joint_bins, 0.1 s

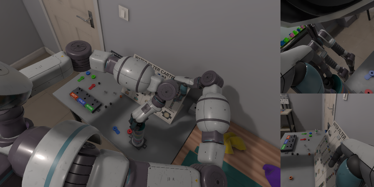R joints 47 62 -16 92 106 -84 -23, 614 -420 244, -33 33 -88, 71 71 0, 39, tips 22 17 145, 22 98 146, 9 54 93. L joints 105 -16 -93 83 121 -105 -113, 373 -307 252, -3 2 -100, 80 -60 -4, 31, tips 25 -30 154, 33 -84 155, 9 -80 154. Torso joints 502. Base. Camera -24 -402 1063, 57 15 -81, 31 -95 4

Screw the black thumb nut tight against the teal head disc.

128 128 128 128 128 128 128 84 128 128 128 128 128 128 128 128 128 128 133 129 131 131 138 143 93 126 128 128 128 128 128 128 127 128 128 128 128 128
